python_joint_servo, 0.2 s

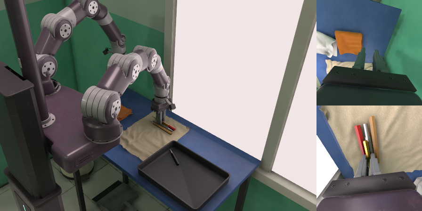R joints -19 69 20 56 0 35 -71, 524 -26 28, 0 0 -100, -100 0 0, 11. L joints 7 43 18 86 0 28 -96, 515 245 163, 8 1 -100, 100 1 8, 25. Torso joints 808. Base. Camera -444 -913 1041, 60 56 -58, 69 -72 1
right.servo_j([-0.337, 1.205, 0.354, 0.978, 0.004, 0.606, -1.238])
right.gripper.move(0.011)
left.servo_j([0.121, 0.742, 0.319, 1.508, -0.001, 0.493, -1.680])
left.gripper.move(0.025)
torso.move(0.808)
base.move(0.000, 0.000, 0.000)

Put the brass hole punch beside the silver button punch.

right.servo_j([-0.338, 1.211, 0.351, 0.972, 0.004, 0.608, -1.236])
right.gripper.move(0.000)
